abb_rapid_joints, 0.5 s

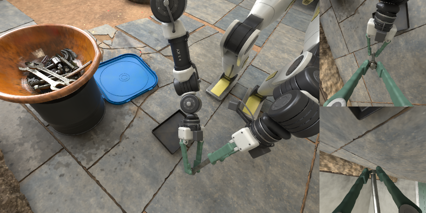R joints 75 11 -113 54 34 -12 39, 575 15 114, 62 57 -54, -78 54 -32, 23. L joints 41 -6 -32 101 33 -77 56, 540 44 255, 26 -19 -95, -82 48 -32, 23. Torso joints 21. Camera 792 -37 747, -47 -29 -83, -62 78 8
T_ROB_R: MoveAbsJ [75.4,10.7,-113.1,53.5,34.2,-11.7,39.2], vmax, fine, tool0;
T_ROB_R: g_MoveTo 22.7;
T_ROB_L: MoveAbsJ [40.5,-6.1,-32.2,101.1,33.0,-77.0,56.0], vmax, fine, tool0;
T_ROB_L: g_MoveTo 22.6;
Set_torso [21.0];

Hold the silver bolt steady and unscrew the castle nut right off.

T_ROB_R: MoveAbsJ [75.4,10.7,-113.2,53.7,34.5,-12.1,38.8], vmax, fine, tool0;
T_ROB_R: g_MoveTo 0.5;
T_ROB_L: MoveAbsJ [40.7,-6.1,-32.3,100.9,33.0,-77.2,56.1], vmax, fine, tool0;
T_ROB_L: g_MoveTo 0.0;
